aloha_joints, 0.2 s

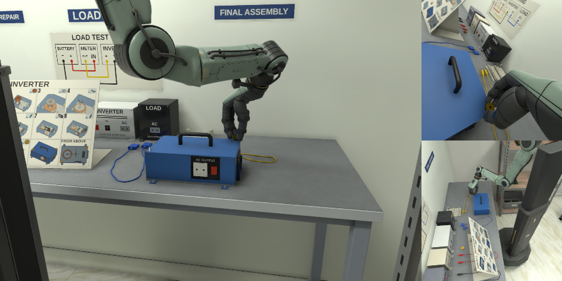R joints -19 13 79 37 -90 -85, 476 268 108, 0 0 -100, -26 97 0, 17, tips 20 36 148, 30 70 150, 8 73 149, -13 49 75. Torso joints 831. Base. Camera 170 -611 381, 24 92 -30, 97 -25 0
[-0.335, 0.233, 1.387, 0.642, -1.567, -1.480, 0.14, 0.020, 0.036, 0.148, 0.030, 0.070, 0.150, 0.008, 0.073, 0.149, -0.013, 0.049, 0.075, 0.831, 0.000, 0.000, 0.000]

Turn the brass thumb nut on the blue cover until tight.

[-0.334, 0.234, 1.387, 0.642, -1.568, -1.480, 0.01, 0.021, 0.052, 0.143, 0.029, 0.061, 0.147, 0.007, 0.065, 0.147, -0.013, 0.049, 0.073, 0.831, 0.000, 0.000, 0.000]
